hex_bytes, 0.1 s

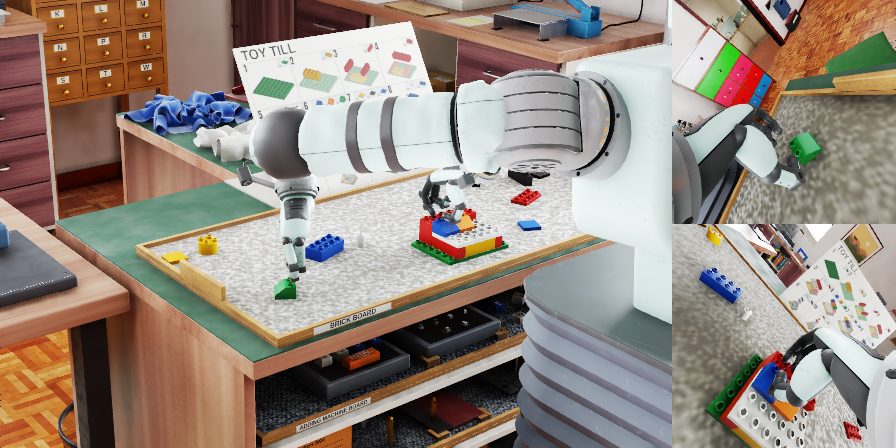R 174 665 1677, -9 99 9, -63 -12 76, 7, tips 14 26 87, 15 55 92, 5 36 62. L -57 683 1494, 1 100 0, -12 0 99, 24, tips 14 -14 90, 13 -65 91, 5 -36 62. Camera 723, 0 37 93, 100 -1 0

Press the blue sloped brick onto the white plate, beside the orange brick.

7FD80280D80E7F87FDE0F800800800800800800800800800800800800800800800B20800800800800800800800800800
